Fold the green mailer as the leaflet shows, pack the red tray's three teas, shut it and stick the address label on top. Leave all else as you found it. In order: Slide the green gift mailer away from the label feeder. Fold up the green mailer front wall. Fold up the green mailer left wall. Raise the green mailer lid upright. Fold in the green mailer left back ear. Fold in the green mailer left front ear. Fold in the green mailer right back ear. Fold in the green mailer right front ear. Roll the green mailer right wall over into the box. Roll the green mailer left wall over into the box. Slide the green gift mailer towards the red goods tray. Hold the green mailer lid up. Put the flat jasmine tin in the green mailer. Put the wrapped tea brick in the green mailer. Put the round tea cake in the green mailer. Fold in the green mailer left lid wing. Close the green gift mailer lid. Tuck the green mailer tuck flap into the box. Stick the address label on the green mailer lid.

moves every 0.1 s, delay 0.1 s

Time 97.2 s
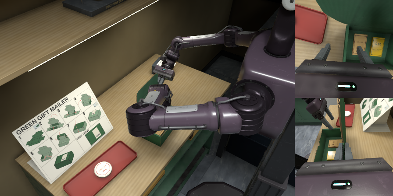C543 R508722508457552426413500550005e608659538 L494740452469593519552500586077e495640375

L464504457500493500500
L459506460500490500500
L457506461500489500500
L457506462500488500500
L457506462500488501500e504499483
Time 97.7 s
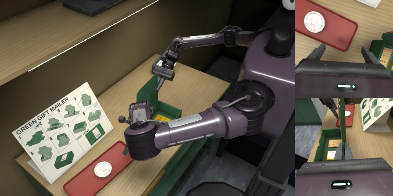C543 R508722508457551426413500550005e608659538 L471744430467593513535500594105e497639356

L458507462500489501500e503497486
L458506462500489500500
L461505465500489500500
L477503478500493500500
hold
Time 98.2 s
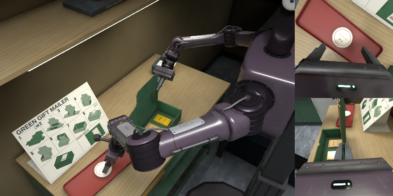C543 R508722508457552426413500550005e608659538 L450747411465593506517500599105e499639350

L502499500500500501500
hold
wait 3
L501499499
L501500499
hold
